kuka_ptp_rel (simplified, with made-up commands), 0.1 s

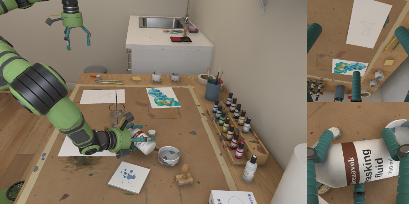R joints 36 97 -99 113 -62 -49 -54, 400 -503 65, 92 -17 -35, -1 -91 41, 74. L joints 107 9 -86 86 106 -98 79, 441 -30 293, 0 0 -100, 0 100 0, 102. Torso joints 690. Camera -114 -975 622, 66 56 -50, 67 -74 4

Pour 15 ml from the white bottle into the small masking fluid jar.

R: PTP_REL {A1 -0.07, A2 0.01, A3 0.14, A4 0.37, A5 0.77, A6 -0.55, A7 -2.15}
R: GRIP(72.6)
